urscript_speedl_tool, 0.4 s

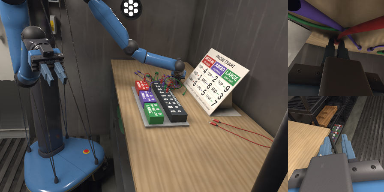R -235 274 609, 58 37 -73, -78 0 -63, 27. L 302 563 1464, 19 64 75, -97 0 25, 12. Base. Camera 581, 4 44 89, 100 -10 0

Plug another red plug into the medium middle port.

speedl(in_tool([0.000, 0.000, 0.000, 0.00, 0.00, 0.00]), a=5) # right
rq_move(182) # right
speedl(in_tool([0.000, 0.000, 0.000, 0.00, 0.00, 0.00]), a=5) # left
rq_move(254) # left
set_base([0.000, 0.000, 0.000])
